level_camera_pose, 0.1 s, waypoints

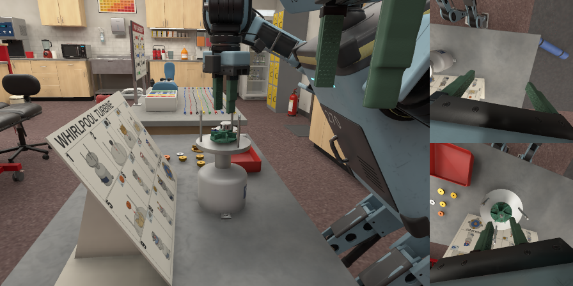R 24 125 629, 0 100 0, 60 -1 -80, 35. L 123 27 260, 0 100 0, -4 0 -100, 110. Base. Camera 375, 0 32 95, 100 -1 0
R506531407500600500560499420035 L531507315500600500496500400110 B500500500

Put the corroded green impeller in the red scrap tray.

R506534407500600499560499420035 B500501500
